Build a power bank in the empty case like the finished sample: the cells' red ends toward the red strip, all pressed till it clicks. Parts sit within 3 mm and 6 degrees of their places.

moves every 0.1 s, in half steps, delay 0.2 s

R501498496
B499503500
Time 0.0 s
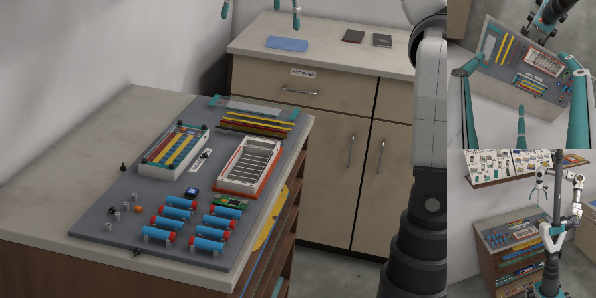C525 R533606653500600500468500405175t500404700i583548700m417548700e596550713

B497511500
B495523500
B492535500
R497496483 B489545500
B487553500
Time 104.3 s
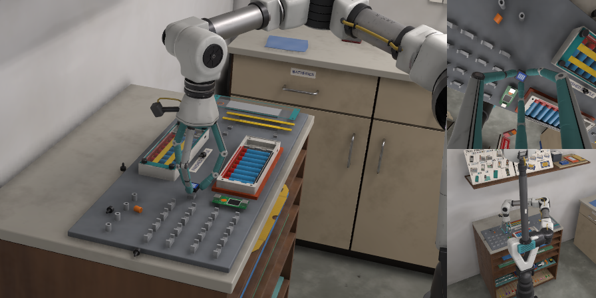C525 R498678578499600500533500594024t500482699i516509699m484509699e563593639

R557494481500612500500
R558496480500620500500
R561500480501622499500
R557500481500620497500
R550500482499606499500e515482510
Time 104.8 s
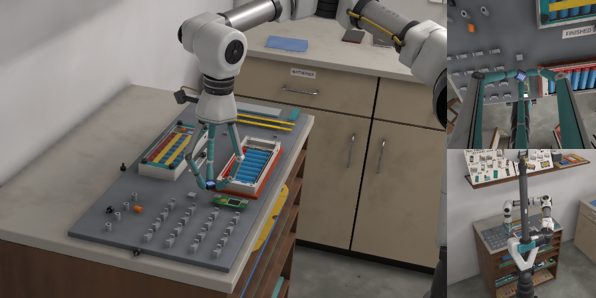C525 R508675575499600500587501550024t500482699i516509699m483509699e567587641

R543500484500588500500
R528508489500560500500
R519514493501536499500
R509514494499516499500
hold
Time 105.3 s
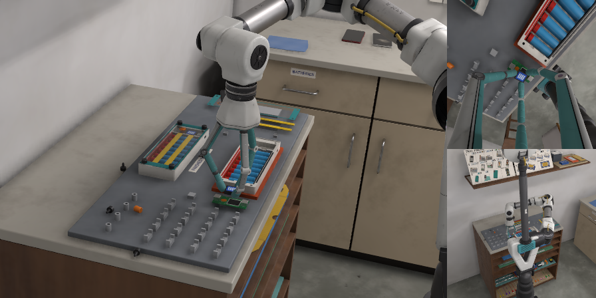C525 R519676572500600501597501478024t500482699i516509699m483509699e569584641

R503502497500502500500
R501498499
hold
R500500497t500504499i492498497
R501508499500498500500t500503499i493498498m506498498
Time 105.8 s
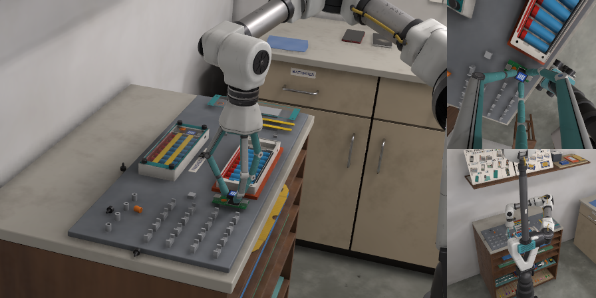C525 R520678571500600500595500470024t500482699i516509699m483509699e569584642

R504518501500496500500t500502500i495499499m505498499
R503516503t500501500m505499499
Ri496499499m504499499
Rt500501500
hold
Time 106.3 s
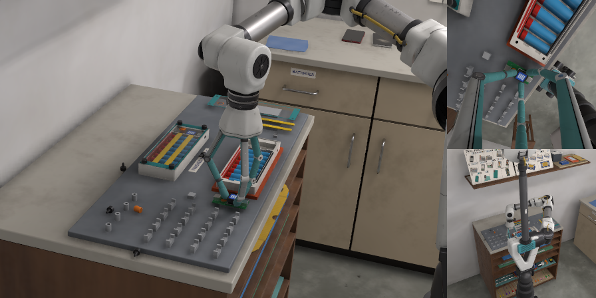C525 R520681572500600500596500472025t500481699i516510700m483509700e569586642

Ri497499499
Rt500501500i498499499m503499499
Rt500501500i499500500m501500500
R501496496t500499500i500501500m499500500
R503494497t500498500i501501500m499501500
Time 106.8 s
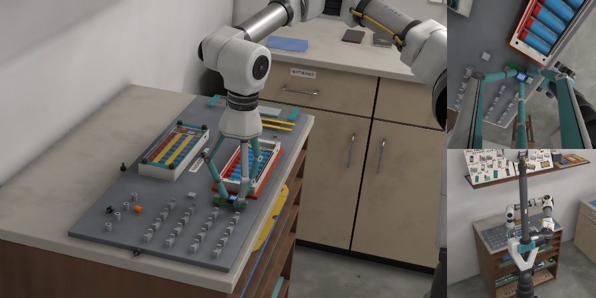C525 R520681572500600500596500472026t500481699i517510700m483509699e569586642

R503492497t500497500i502501500m498501500
R501484499t500497500i502501500m498501500
R500478497t500496500i504502500m496502500
R500480497m497502500
hold
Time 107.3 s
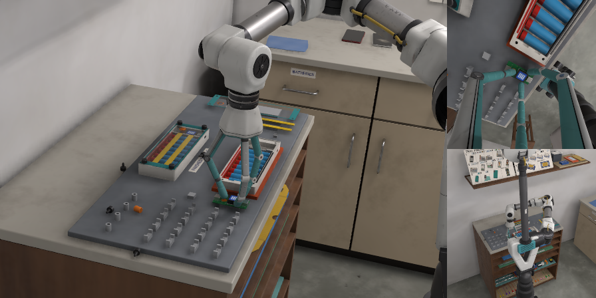C525 R520680572500600500596500472032t500478699i519511700m480510700e569585642

Rm500501500
hold
hold
R513500493
R524500491
R536500488
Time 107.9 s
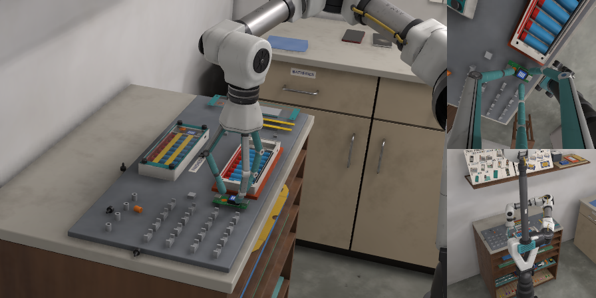C525 R520677572500600500596500472038t500475699i522513700m478513700e570584642

R538500488
R528508489
R516518493
R504526496
R503528497
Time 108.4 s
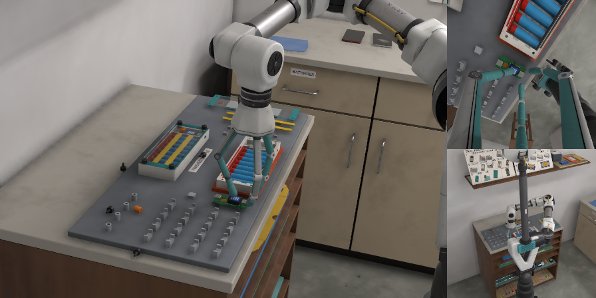C525 R526678570500600500596500472038t500475699i522513700m478513700e571584643

R503528497
R506522497t500498502
R506512497t500497503
R506498497t500496504e503498503
R506486497t500496503
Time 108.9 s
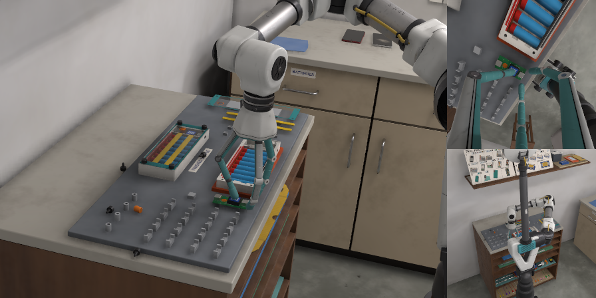C525 R526680570497600501596503472037t500477697i522513700m478513700e571585643

R503478497
R501480499
Rt500501499
R503494497
hold
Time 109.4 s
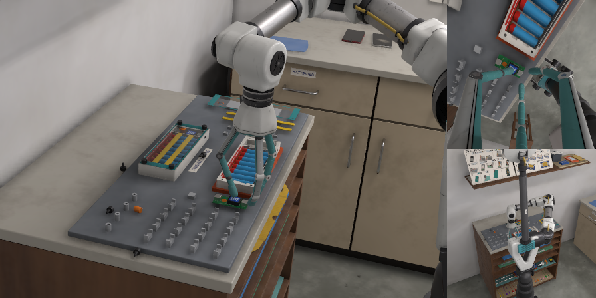C525 R526677570500600500596500472039t500473701i522513700m478513700e571583643

hold
hold
R497484497t500504500i497498500m503498500
R487472496500502500500t500506500i495497500m505497500
R462470489500508500500t500506500i495497500m505497500
R434478483500514500500t500502499i498499499m502499499
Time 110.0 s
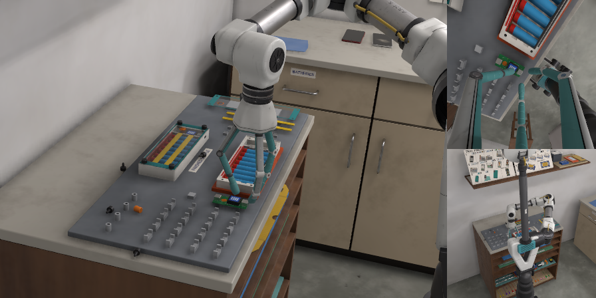C525 R526675570500600500596500472034t500477700i520512700m480512700e572583643

R401488478500520500500t500509497i490494496m510494496
R379494475500524500500t500502500i498499500m502499500e439502442
R368496472501526501500t500506499i492495498m508496498
R363498471500528503500t500497501i503502501m497502501
R363498471500528503500i503502501m497502501
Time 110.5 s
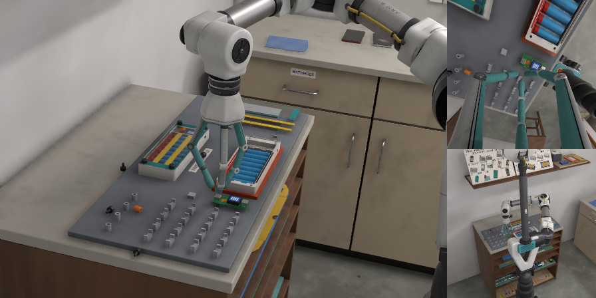C525 R508672567501600500592499460017t500485699i513507698m487507698e563582636

R366500474500528503500i505503502
R380504477500524503500m498501501
R401514478500520503500
R434524486500514503500
R463532491
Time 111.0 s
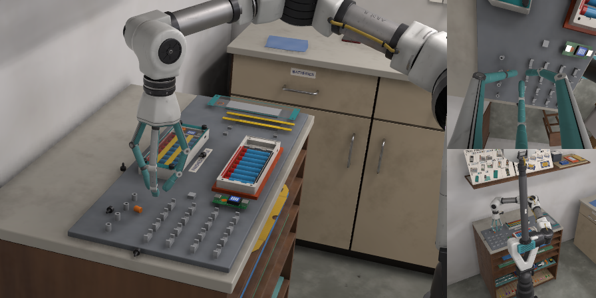C525 R478672561501600500582499442022t500483699i515509699m485509699e548586618

R486524497
hold
hold
hold
hold
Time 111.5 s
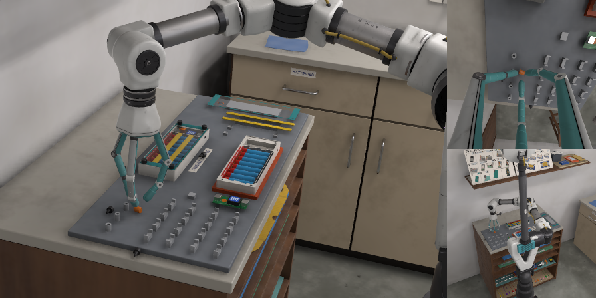C525 R471677560500600500579500438022t500483699i515509699m485509699e543591611

hold
R493508504500502500500
R487520510
R487530510501502499500
R494530506
R500520500
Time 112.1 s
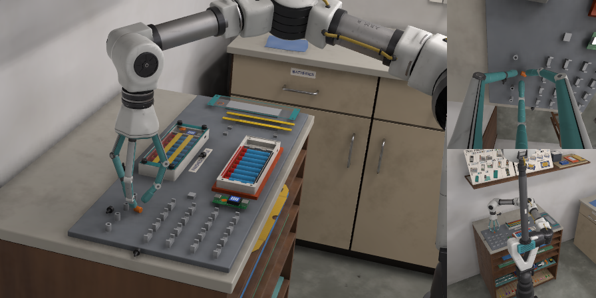C525 R470680561500600500578500438022t500483699i515509699m485509699e543592611

hold
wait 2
Rt500502500i498499500m502499500
Rt500504500i496498500m504498500
Ri496498500m504498500
Rt500501500i498498499m502499499
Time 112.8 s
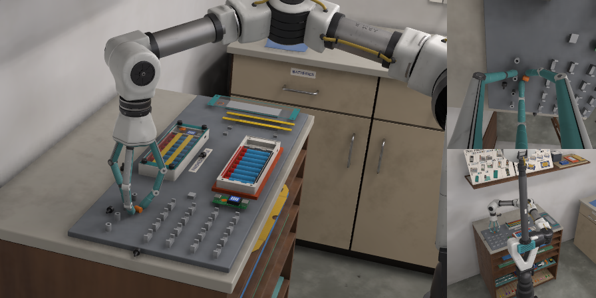C525 R469683562500600500578500438021t500483699i515509699m485509699e542594611

Rt500505499i493496498m506496498
hold
Ri494497498m506497498
Rt500502499
R501494496t500498501i500502501m500502501
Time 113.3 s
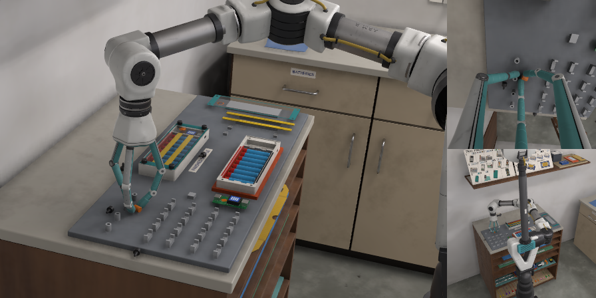C525 R469683562500600500578500438010t500489699i510504699m489504699e542594611

R501476496501500501500t500497502i500503501m500503502
R504458499501498504500t500497502i500503501
R513446504510486516500t500498501
R525448515519474529500m502500499
R539466526529460547500t500501499
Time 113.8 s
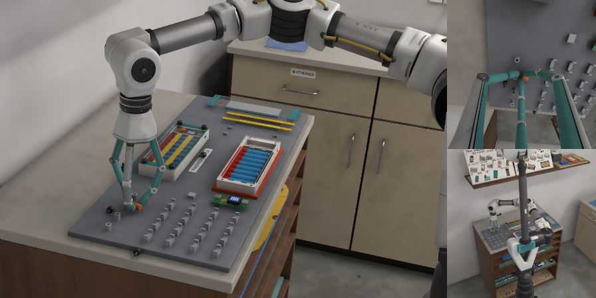C525 R469680562499600501578501438014t500487700i511507700m488507701e543592611

R549484533533448560500i499500499m502500499
R556498541530442568500e582430579
R556504543526440573500i498499499e589450586
R556506543517442572500m502500499
R553510541510442571500e600538618
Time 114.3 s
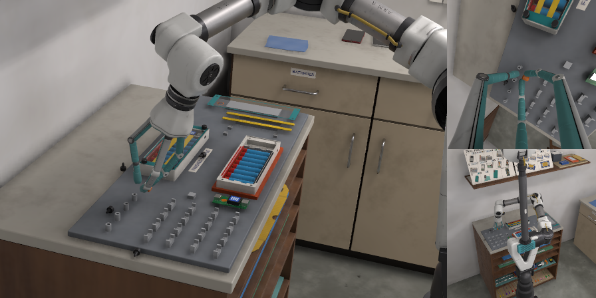C525 R474674569462591514585541467013t500488699i512507700m489507700e555577624

R549514539504444568500m502499499e618602642
R545518538499446565500i497499499e644656650
R532520527498460552500e635666620
R519524517497476534500e606652575
R507524504498488518500e581642544
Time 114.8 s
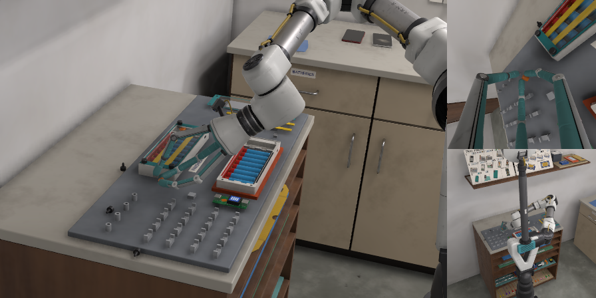C525 R482674578419558494558582503013t500488699i512507700m489506699e579588650

R503524503501494510500e566620528
R500512506i497499499e548578515
Re525530506
R501498499
Rm502500500
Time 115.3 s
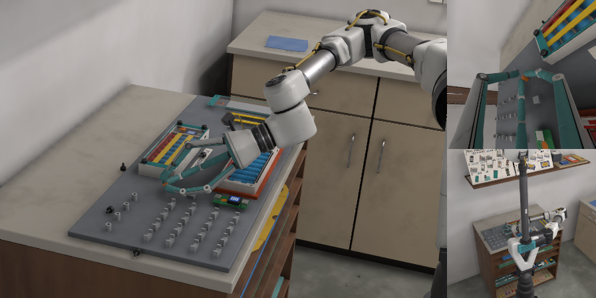C525 R485679580412544483543590509012t500488699i511506699m489506699e597616661

Ri496499500
hold
R501500499
R501504499i497499499m503499499e511516503
R501508499m504499499e516530502
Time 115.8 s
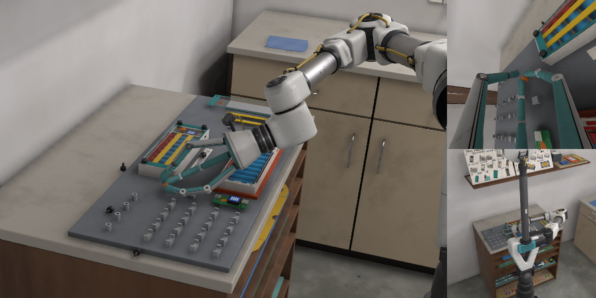C525 R485679580412543483543590509012t500488699i510506700m489506700e598617661

R503510497e517532503
R503508497e514526500
hold
hold
hold
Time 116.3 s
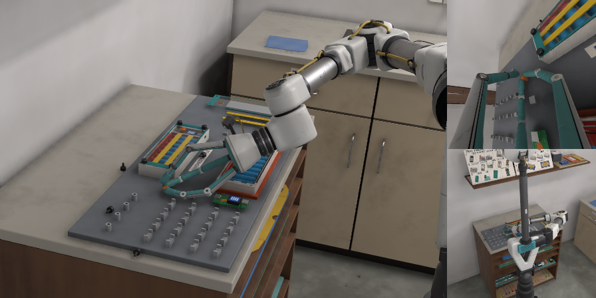C525 R485681580412544483543590509012t500488699i510506700m489506700e600622661

Rt500497500i500501498m501501499
Rt500495500i503503498m499503499
Ri503503499m498503499
Ri503503500m497502500
R500496497i502501501
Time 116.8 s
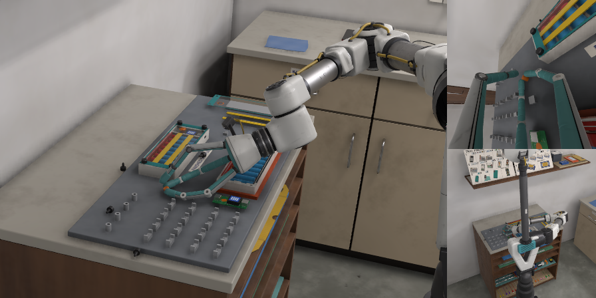C525 R485681580412543483543590509016t500485699i512507698m489507699e600623661

R500482497500500497500m498500501
R500470497502500490500
R497466497506500472500
R494472497511500451500
R489478497514500434500
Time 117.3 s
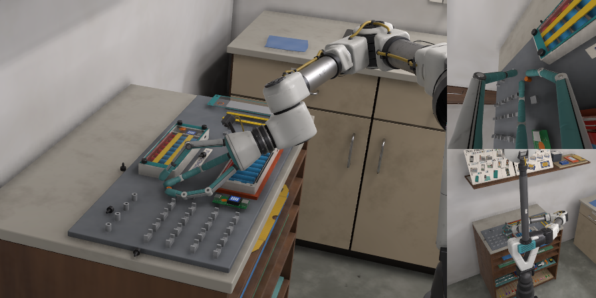C525 R485679580412545483544589509022t500483699i515509699m485509700e600621661

R487480496515500424500
R487482493516500418500e395416440
R487484490516500413500
R487486490516500413500
R487490490516500415500
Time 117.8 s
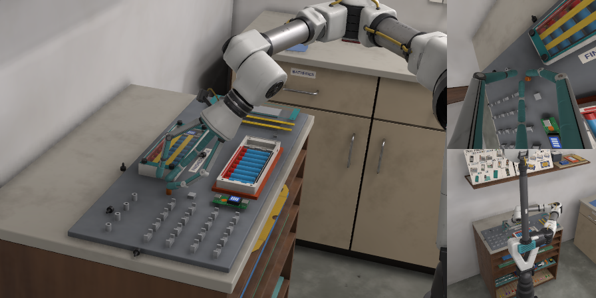C525 R484677581442581490580558516022t500483699i515509699m485509700e583602654

R490494490511500434500
R494500491508500453500
R499502496505500476500
hold
hold
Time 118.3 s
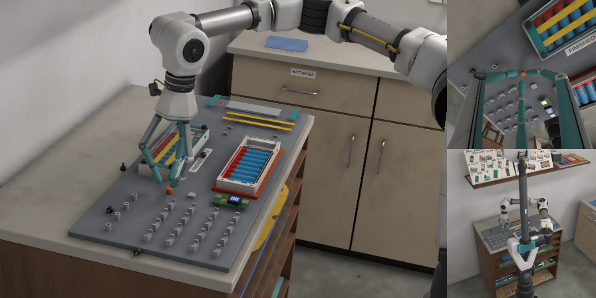C525 R485677580495600499598505519022t500483699i515509699m485509700e559596635

R501498499500500500500
R501498499
hold
hold
R501506499
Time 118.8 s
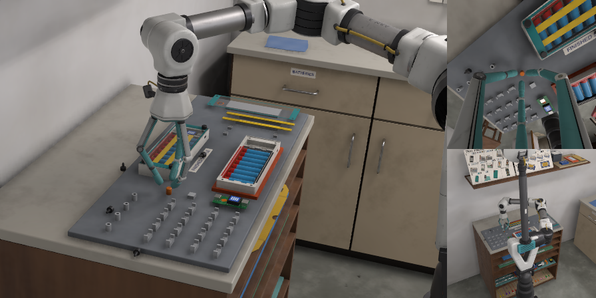C525 R485678580500600500598500519022t500483699i515509699m485509700e557596633

R501514499501500501500
R501522499
R501520499
R503514497
hold
hold
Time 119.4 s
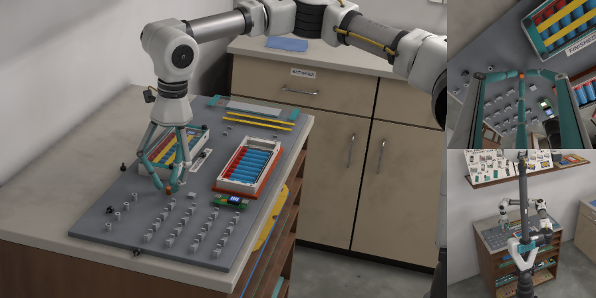C525 R485681581500600500598500519022t500483699i515509699m485509700e557598633

hold
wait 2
Rt500505500i497497500m505497500
hold
Rt500505500i496498500m505497499
Rt500505500i496498500m505497499
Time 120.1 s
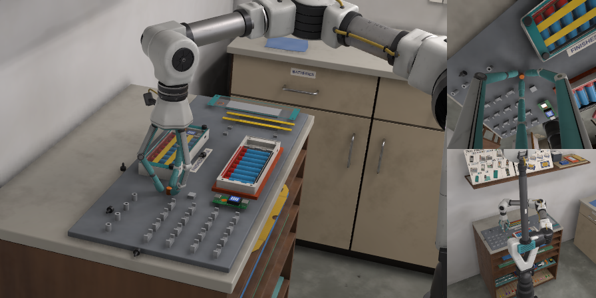C525 R485682580500600500598500519017t500486699i513508699m488507700e557598633

Rt500505500i496498500m504497500
Rt500501500i499500500m501499500
Rt500504498i494497497m506496497
Rt500508496i489493495m511493494
Rt500511496i487492495m514492494
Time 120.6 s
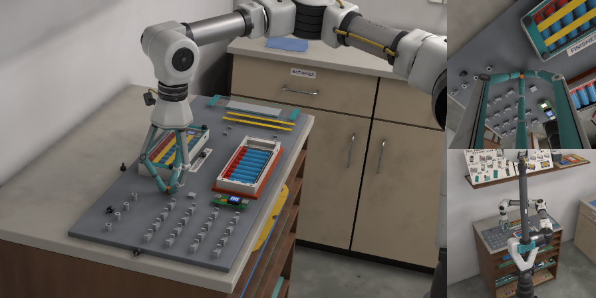C525 R485682580500600500598500519010t500490700i511507700m491505700e557598633

Ri487492495
R503492497
R506476497500502500500
R517462495500508500500
R541456488500518500500
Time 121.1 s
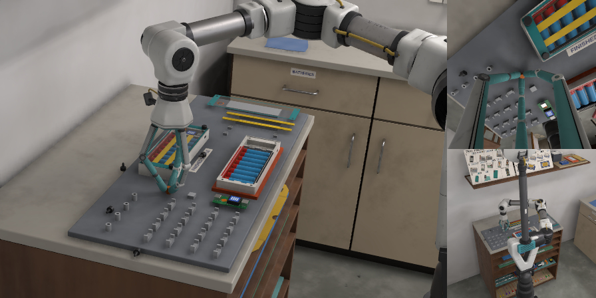C525 R485681580500600500598500519007t500491699i510506699m492505699e557598633

R572464480501532499500e531470526
R604476475501546499500
R617490471501552499500
R614496471500550500500
R591500476499542499500
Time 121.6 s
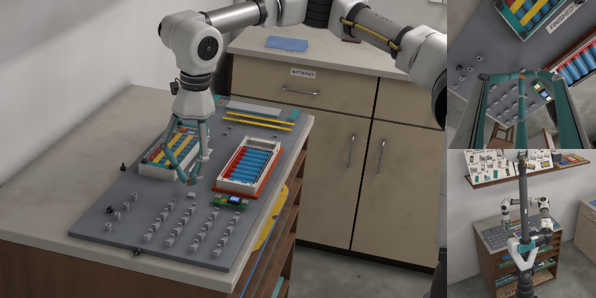C525 R499675577500600501600500498007t500491699i510506699m492505699e562592637

R560506484499528499500
R533510491500516497500
hold
hold
hold
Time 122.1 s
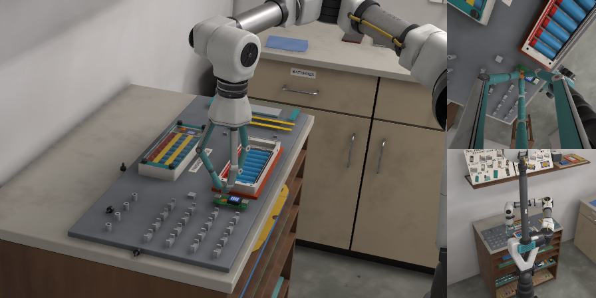C525 R514676574500600500596500474007t500491699i510506699m492505699e568591643

hold
R501510496
R500520494
R500518494
hold
Rt500509497m513494495
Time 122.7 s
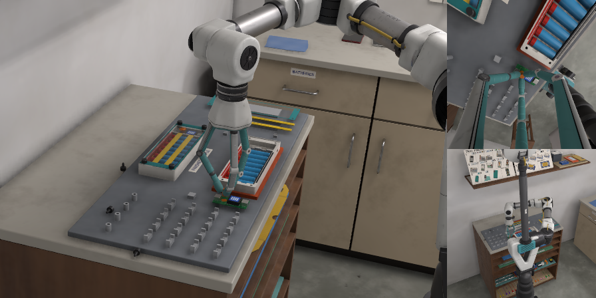C525 R514678573500600500596500473007t500491699i510506699m492505699e567592643

R503498497
hold
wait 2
Rt500505499i493496498m506497498
R501496499t500501500i500500501m500500501
R501494499t500499500i501500500m499500500
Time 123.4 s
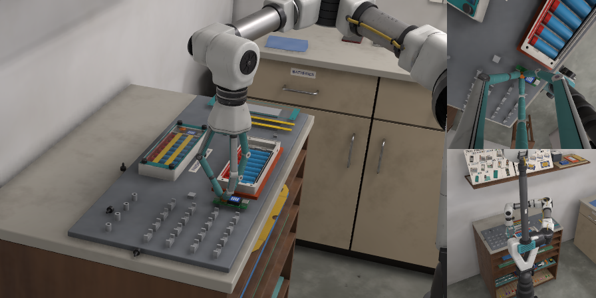C525 R514679573500600500596500473007t500491699i510506699m492505699e567593642

R501492499t500498499i501500499m499501499
R504486496t500498499i501501499m499501499
R509480494499500501500t500497500i502501500m498501500
R521484493t500497500i502502500m497502500
R531492492t500497500i501501500m497501500
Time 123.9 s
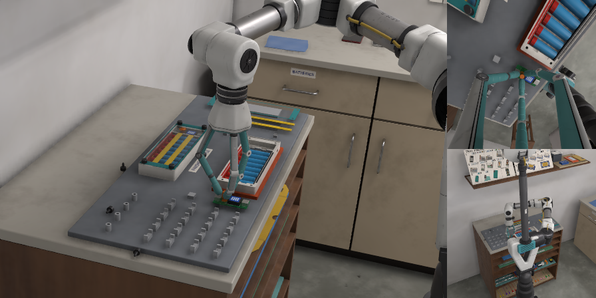C525 R515678573500600500596500473012t500489698i512507699m490506699e567592643

R527506493t500498500i501500500m497501500
R514516495t500498501e504504504
R506524497
R503526497
R504526496
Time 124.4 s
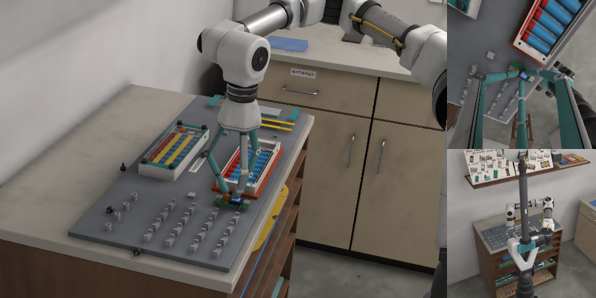C525 R519677572500600500596500473019t500485699i514508699m486508699e569592644

hold
R506514497t500497503
R506502497t500496503
R506492497t500496503
R503484497t500496503
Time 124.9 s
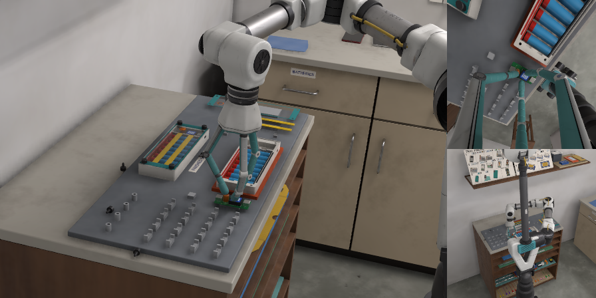C525 R518678572498600500596502473018t500486697i514508699m486508699e569591644

hold
R501488499t500499500
Rt500502498
hold
hold
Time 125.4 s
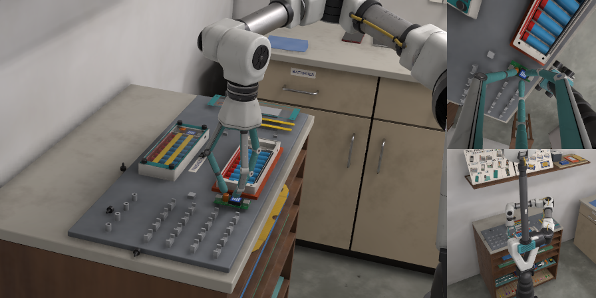C525 R519676572500600500596500473021t500481701i514508699m486508699e570591644

R501488496501494501500t500497500i503502500m497502500
R500482494501484501500t500492500i508505500m492504500
R500482492501456504500t500487500i512507500m488507500
R499490487501428507500t500484500i514508500m486508500
R497496486500396508500t500484500i515509500m485508500e507508507
